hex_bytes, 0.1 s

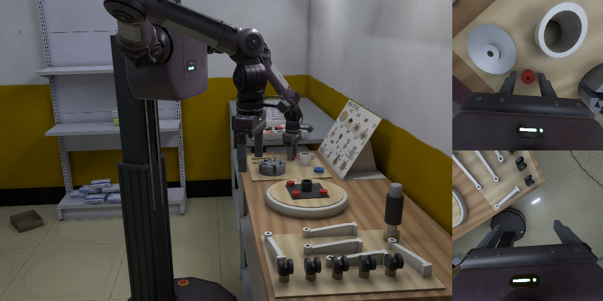R 53 356 1043, 0 100 0, -39 0 -92, 110. L 297 666 1982, -1 100 0, -55 0 -84, 47. Base. Camera 693, -1 30 95, 100 3 0

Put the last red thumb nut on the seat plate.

800800800800800800000801802809800800800EFB800800800
